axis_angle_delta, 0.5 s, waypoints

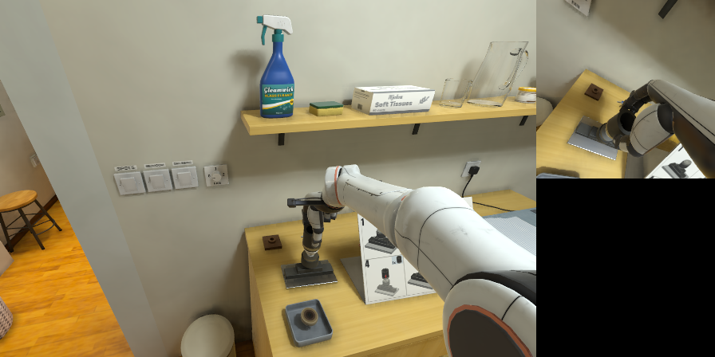R 652 160 1072, 1 0 -100, 97 24 1, 50, tips 21 31 176, 34 102 178, 9 102 178, -14 61 79, -31 59 72. Base. Camera 31 176 1599, 86 18 -48, 20 -98 0

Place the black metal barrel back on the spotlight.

position: 0.0 0.0 -1.2; rotation: 0.51 -0.86 -0.07 0.1; gripper: 3.6; thumb: 0.2 2.4 -0.5; index: -0.2 -1.3 -0.3; middle: -0.1 -1.2 -0.4; ring: -0.1 0.0 0.0; little: 0.1 0.0 0.1
base: 0.0 0.0 0.0
